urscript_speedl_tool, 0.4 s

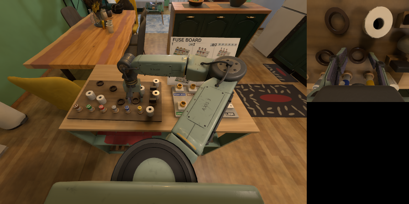R -111 506 396, 0 100 0, 100 0 -1, 60. Base. Head 1 53. Camera 537, 0 80 60, 100 0 0

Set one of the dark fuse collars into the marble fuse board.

speedl(in_tool([0.000, 0.000, 0.000, 0.00, 0.00, 0.00]), a=5)
rq_move(165)
set_base([0.000, 0.000, 0.000])
set_head([0.00, 0.00])
